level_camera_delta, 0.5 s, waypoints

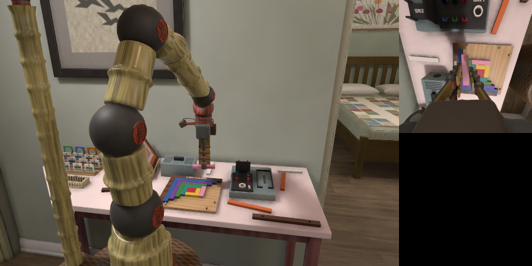R 12 478 998, 1 100 6, -9 6 -99, 17. Base. Camera 596, 0 33 94, 100 1 0

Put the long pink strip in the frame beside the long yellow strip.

R453527398499506500494 B500500500
